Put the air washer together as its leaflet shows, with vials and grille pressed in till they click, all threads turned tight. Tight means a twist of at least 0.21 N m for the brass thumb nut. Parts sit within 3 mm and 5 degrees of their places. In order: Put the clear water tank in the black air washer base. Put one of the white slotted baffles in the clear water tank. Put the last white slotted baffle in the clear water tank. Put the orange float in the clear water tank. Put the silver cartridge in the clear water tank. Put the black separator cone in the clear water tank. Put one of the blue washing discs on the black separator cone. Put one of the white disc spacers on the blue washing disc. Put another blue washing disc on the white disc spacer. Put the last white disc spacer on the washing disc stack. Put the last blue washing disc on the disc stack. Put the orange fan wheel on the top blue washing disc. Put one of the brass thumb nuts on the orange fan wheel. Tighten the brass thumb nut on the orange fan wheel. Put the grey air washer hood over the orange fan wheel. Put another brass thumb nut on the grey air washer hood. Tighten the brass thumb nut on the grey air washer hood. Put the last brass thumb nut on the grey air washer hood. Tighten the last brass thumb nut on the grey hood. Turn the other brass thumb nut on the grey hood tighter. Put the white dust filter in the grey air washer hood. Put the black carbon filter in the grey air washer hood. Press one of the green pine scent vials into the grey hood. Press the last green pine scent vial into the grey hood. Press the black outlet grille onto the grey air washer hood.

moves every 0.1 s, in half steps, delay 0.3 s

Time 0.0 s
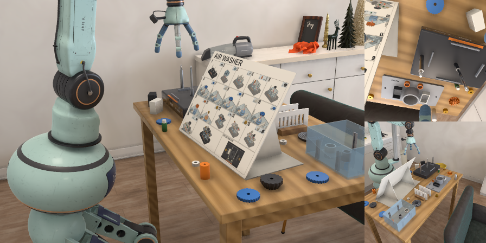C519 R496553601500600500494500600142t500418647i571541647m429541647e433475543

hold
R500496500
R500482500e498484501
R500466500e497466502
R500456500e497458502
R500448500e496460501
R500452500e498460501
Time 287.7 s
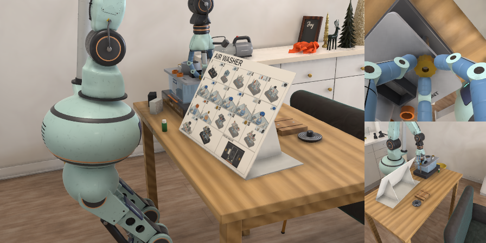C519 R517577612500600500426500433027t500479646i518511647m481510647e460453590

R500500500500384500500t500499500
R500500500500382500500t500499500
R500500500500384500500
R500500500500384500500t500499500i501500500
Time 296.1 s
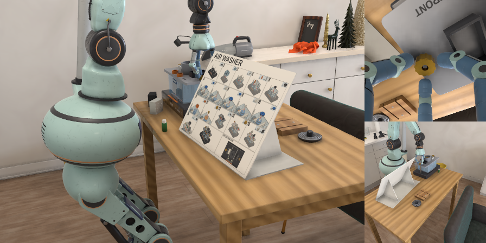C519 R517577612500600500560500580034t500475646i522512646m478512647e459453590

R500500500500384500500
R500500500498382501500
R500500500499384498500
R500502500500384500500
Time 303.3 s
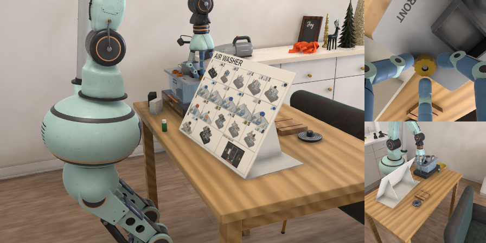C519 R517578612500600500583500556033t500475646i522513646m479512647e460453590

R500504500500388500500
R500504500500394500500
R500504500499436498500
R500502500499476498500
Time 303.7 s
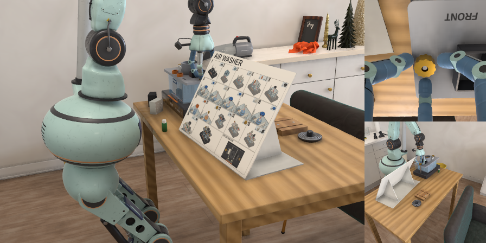C519 R517578612500600500512500599033t500475646i522513646m479512647e460453590

R500500500500496500500
hold
hold
R500500500500504500500t500504500i497498500m505497499
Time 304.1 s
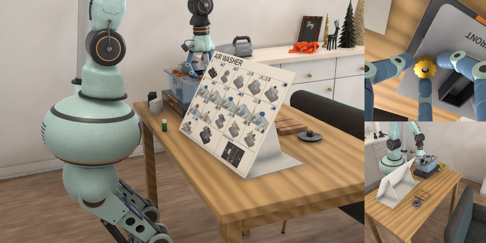C519 R517579612500600500472500596033t500475646i522513646m479512647e461453591

R500500500500510500500m505497499
R500500500500526500500t500504500i497498500m505498500
R500500500500544500500t500504500i496498500m504498500
R498500501500566500500t500499500m499500500
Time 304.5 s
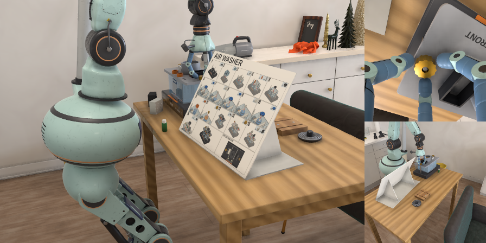C519 R517579612500600500474500597030t500477646i520512646m481511646e461453591

R497500500500586500500t500501500i500501500m501499500
R499500498500596500500t500507497i493496497m508494496
R500500500500598500500t500514494i486492493m517489491
R500500500501600502500t500516492i481489489m522486487
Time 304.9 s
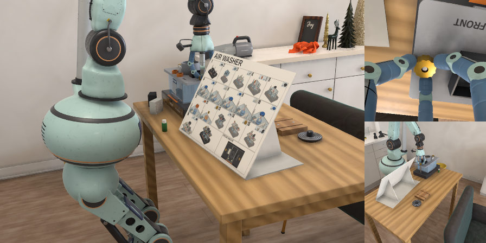C519 R517579612500600500513500599026t500478647i518510647m483511647e461453591

R500500500501596502500m520486487
R500500500500576500500
R498498501500554500500i481491489
R498498501500542500500i481492489m519487488
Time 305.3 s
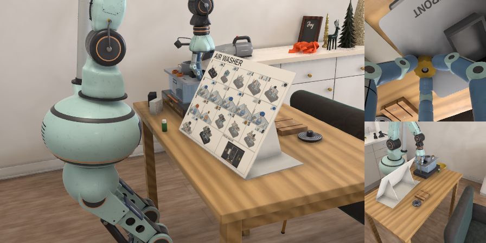C519 R517579612500600500576500565021t500481646i517508646m485510646e461453591

R498498501500540500500
R498498501500542500500
R498498501500540500500
R500498500500540500500
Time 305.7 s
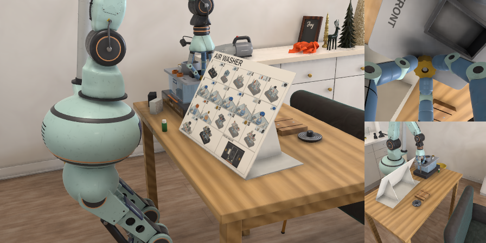C519 R517579612500600500596500528021t500481646i516509646m485510646e461453591

R500498500500542500500
R498498501500542500500
R498498501500542500500
R498498501500542500500
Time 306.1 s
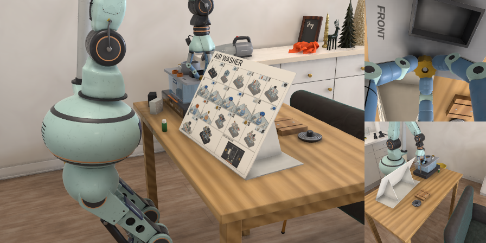C519 R517579612500600500600500498021t500481646i516509646m485510646e461453591

R498498501500540500500
R500498500502540499500
R500498500502542499500i481492490m519486488
R498498501500542500500
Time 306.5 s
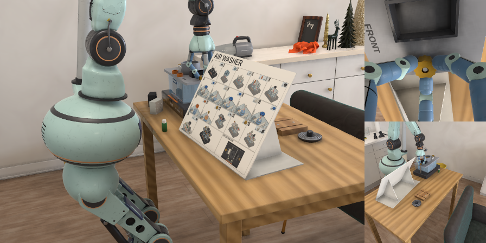C519 R517579612500600500594500467021t500481646i516509646m485510646e461453591

R498498501500542500500
R500498500500540500500
R500498500500540500500
R498498501500542500500
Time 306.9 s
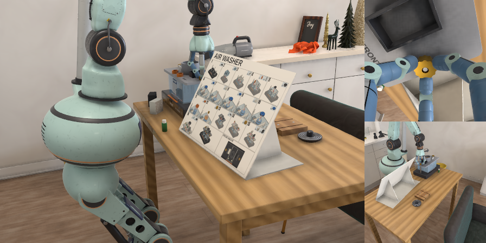C519 R517579612500600500579500439021t500481646i516509646m485510646e461453591

R498498501500540500500
R500498500500542500500
R500498500500542500500
R498498501500542500500
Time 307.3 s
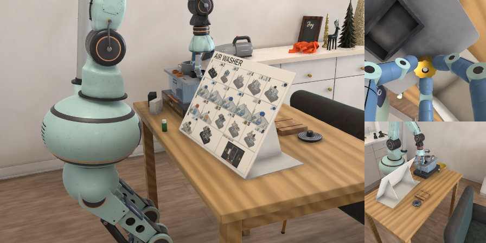C519 R517579612500600500554500416021t500481646i516509646m485510646e461453591

R500498500500540500500
R500498500500540500500
R498498501500542500500i480493489m519485487
R500498500500542500500
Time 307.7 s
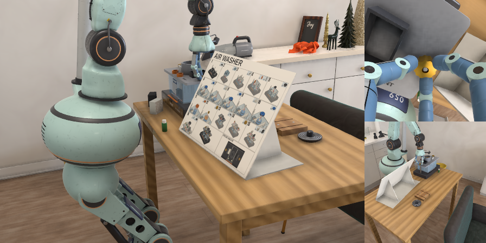C519 R517579612500600500529500404021t500481646i516509646m485510646e461453591

R500498500500542500500
R498498501500542500500
R500498500502542499500
R500498500500542500500
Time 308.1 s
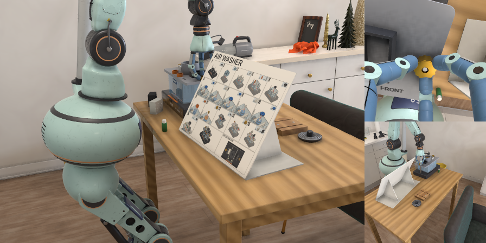C519 R517579612500600500498500400021t500481646i516509646m484510646e461453591

R498498501500542500500
R501498502500542500500
R500498500500542500500
R500498500500542500500
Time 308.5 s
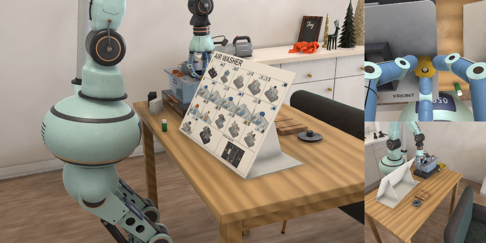C519 R517579612500600500467500406021t500481646i516509646m484510646e461453591

R500498500500540500500
R500498500500542500500
R500498500500542500500
R500498500500542500500
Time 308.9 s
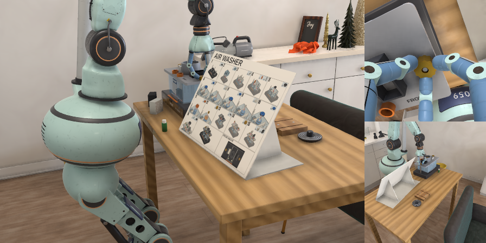C519 R517579612500600500439500420021t500481646i516509646m485510646e461453591

R500498500500538500500i480495490
R500498500500524500500
R500498500500510500500
hold
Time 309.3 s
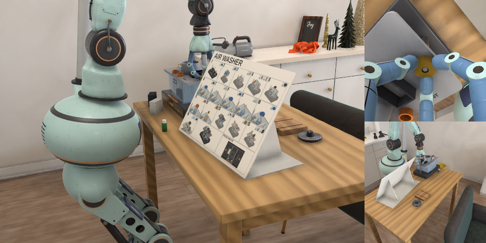C519 R517579612500600500416500445021t500481646i517508646m485511646e461453591

Ri479496489m517483487
hold
hold
R500496500
hold
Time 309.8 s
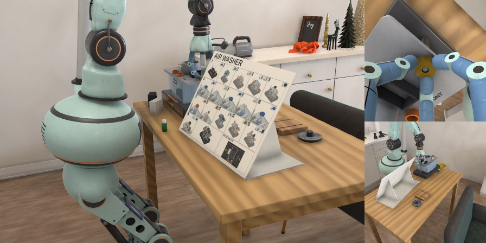C519 R517579612500600500414500448021t500481646i517509646m486511646e461453591

Ri478497489m517482487
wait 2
R500496500500498500500t500507497i489497495m509491494
R500496500500490500500t500499500i500499500m501500500
R500494500500476500500t500498500i502501500m498501500
R500492500500458500500t500496500i503502500m497502500
R500494500500430500500
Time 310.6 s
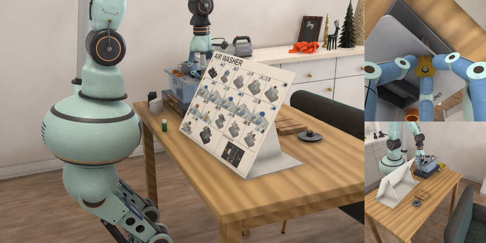C519 R517579612500600500415500447021t500481646i517509646m485511646e461453591

R500496500500404500500t500499500
R500498500500394500500t500499500i501501500m497501500
R500500500500392500500i501501500m497500500
R500500500500390500500t500498500
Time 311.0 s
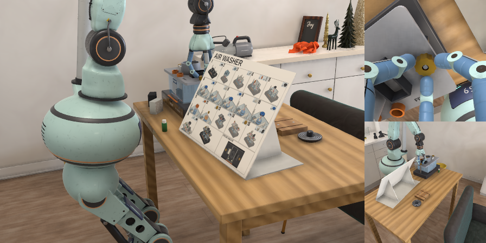C519 R517578612500600500437500422029t500477646i520510646m482513646e460453590

R500500500500390500500i501501500m498499500
R500502500500390500500
R500504500500388500500
R500504500500390500500
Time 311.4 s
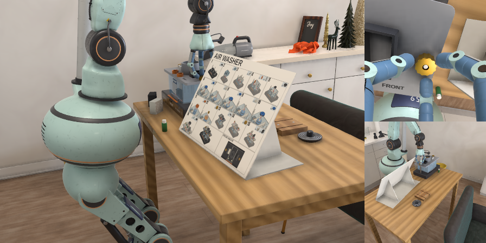C519 R517577612500600500513500401032t500476646i521511646m480513646e460453590

R500504500500398500500
R500504500500438500500
R500502500500476500500
hold
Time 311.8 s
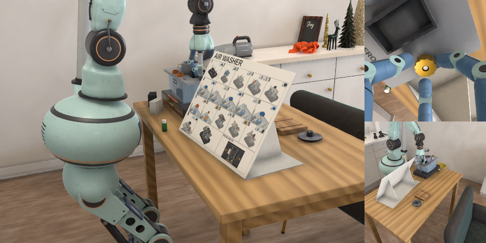C519 R517578612500600500582500442034t500475646i522512646m479512646e460453590

hold
hold
hold
hold
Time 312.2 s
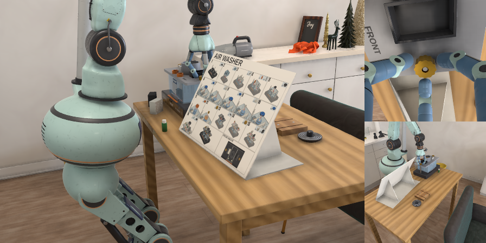C519 R517578612500600500595500467034t500475646i522512646m479512646e460453591

hold
R500502500
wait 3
R500500500500504500500t500504500i497499500m504498500
R500500500500510500500
R500500500500524500500m504498500
R500500500500538500500t500504501i497498501m504498500
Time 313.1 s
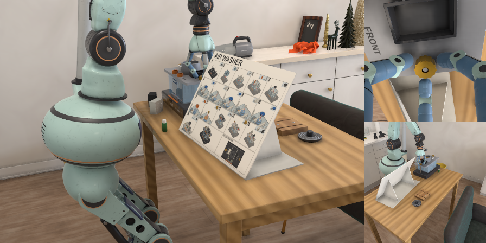C519 R517579612500600500594500467033t500475646i522512646m479512646e461453591

R500500500500542500500i497498501m500499500
R500500500500540500500t500502500i496498500
R500500500500538500500t500502499i498499499m502498499
R500500500500538500500t500510496i488494494m514492494
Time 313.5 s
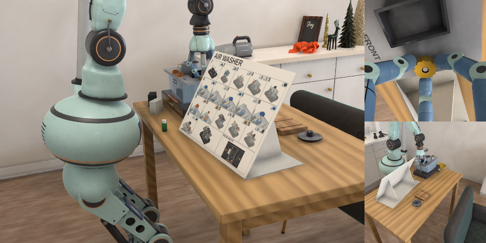C519 R517579612500600500585500448025t500480647i519511647m482511647e461453591

R500500500500540500500t500517492i480490489m522488488
R500500500500540500500i479491488m521487488
R500498500502538499500t500516492i478492488
R500498500502538499500i477493488m518485488
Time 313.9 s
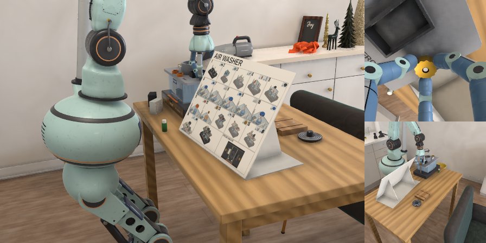C519 R517579612500600500566500425023t500481647i518508647m484511647e461453591

R502498499500540500500t500518491i474493486m520482486
R503498500500538500500t500520489i470493483m521480483
R503498500500540500500t500521488i468493481m522478482
R502498499500538500500m521477482
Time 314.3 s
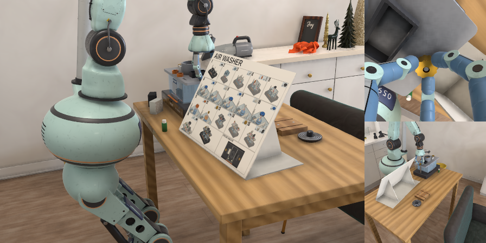C519 R517579612500600500545500411021t500482646i519506646m487513646e460453591

R502498499500528500500i468495481m520476482
R502498499500520500500i467495482
R502498499500516500500
R500500500500494500500i467497482m519474482
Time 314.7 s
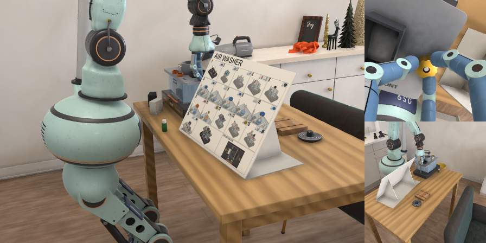C519 R517579612500600500519500402021t500483646i519505646m488514646e461453591

hold
hold
R500500500500502500500t501521489i466498482m519473482
hold
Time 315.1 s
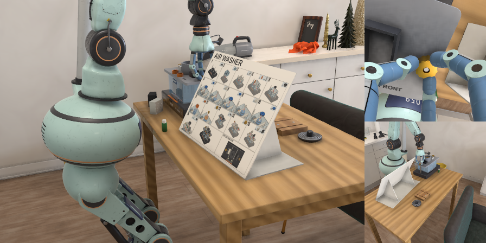C519 R517579612500600500514500401021t500483646i519505646m487513646e461453591

Rt500513494i478496490m515484490
Rt500502499i496499499m502497499
Rt500498500i501500500m499501500
Rt500496500i503502500m496501500
Rt500494500i504504500m493502500
Rt500494500i504507500m492500500
Ri501506500m494499500
Rm497498500
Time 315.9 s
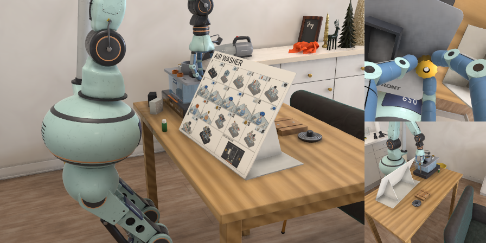C519 R517579612500600500514500401027t500479646i521506646m485515646e461453591

R500494500m499498500
R499484498
R500468500500498500500
R499444506500490500500
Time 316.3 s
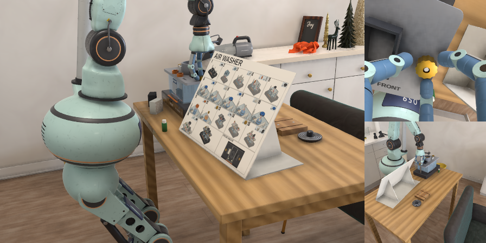C519 R517579612500600500514500401036t500474646i523512646m478514646e461453591

R495434516500472500500
R488450531500444500500
R487472542500422500500
R486486548500412500500
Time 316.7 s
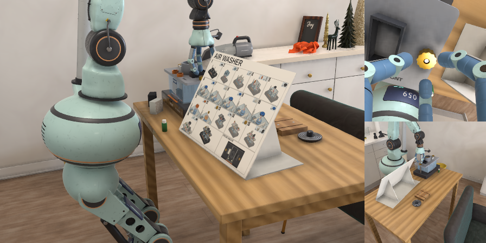C519 R517570613500600500520500402036t500474646i523513646m478513646e453451588

R486492548500410500500
R483496548500412500500
R485498546501412502500
R485500546501412502500
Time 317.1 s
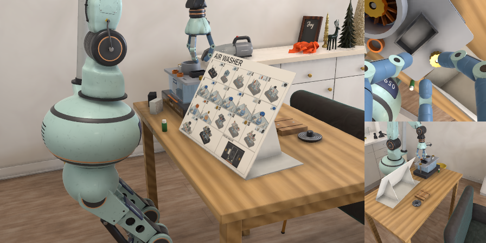C519 R514564621500600500564500423036t500474646i523513646m478513646e451451587

R485500546500412500500
R483498548500414500500
R483498548501414502500
R485500546501414502500
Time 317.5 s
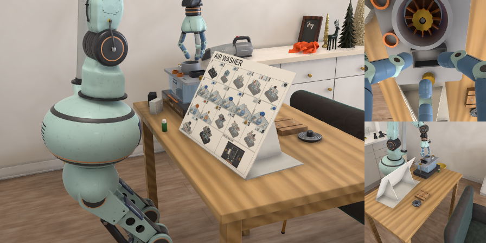C519 R511563631500600500598500479036t500474646i523513646m478513646e453451589

R486500548500412500500
R485500546500412500500
R485498546500412500500
R484498549501412502500
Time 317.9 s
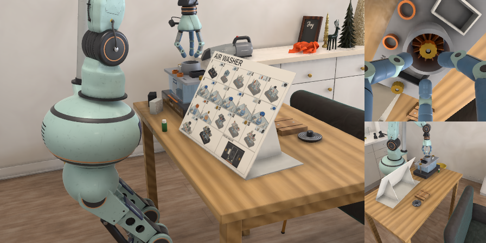C519 R507563641500600500590500543036t500474646i523513646m478513646e455452592

R485500546501414502500
R485500546502412499500
R485502544500412500500
R487504542500414500500
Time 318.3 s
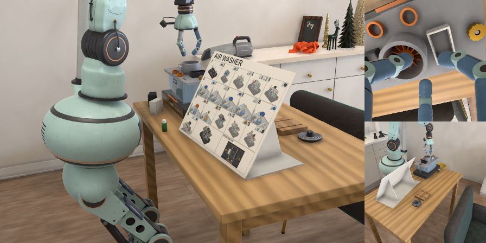C519 R504563652500600499545501590036t500474646i523513646m478513646e457453596

R487508540500414500500
R487510537501412502500
R488514531501412502500
R490520527500412500500
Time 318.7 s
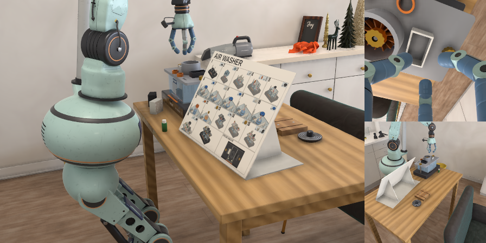C519 R501563661500600499481501598036t500474646i523513646m478513646e459454601

R492524523502416499500
R495526516502422499500
R496526508500434500500
R498520504500456500500
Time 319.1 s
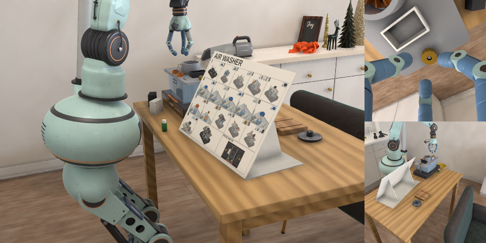C519 R498567669500600499419500559036t500474646i523513646m478513646e462457607

R500514503500474500500
R500506500500490500500
hold
hold
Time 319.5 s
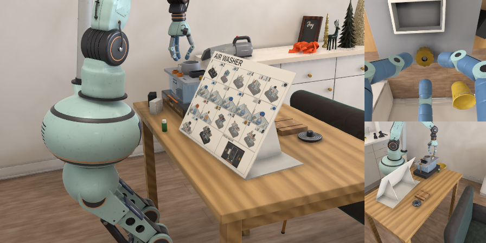C519 R498572671500600500402500522036t500474646i523513646m478513646e463458610

R500512500t500502500i498499500m501499500
R501524502t500504499i494497498m505497498
R501528502t500500501i499500500m500499500
R501526502t500505498i493496497m507495497
